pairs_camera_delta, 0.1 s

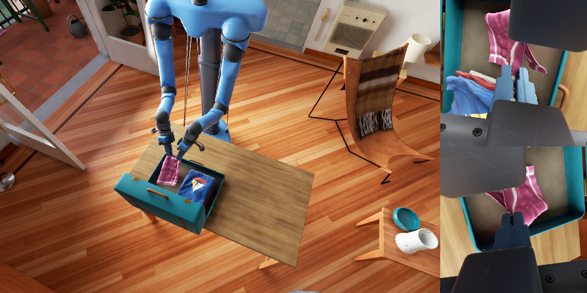R -297 40 1333, 8 89 44, -32 44 -84, 2. L -236 62 1320, -46 70 54, 32 -44 84, 7. Base. Camera 1310, 4 -53 -85

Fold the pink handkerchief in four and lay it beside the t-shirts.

R: position x=+6 y=-11 z=+8 rotation rx=+0.6 ry=+0.0 rz=-0.1 grip=-2 | L: position x=+5 y=-10 z=+9 rotation rx=+0.5 ry=+0.2 rz=-0.1 grip=-1 | base forward=+0 left=+0 turn_left=+0.0
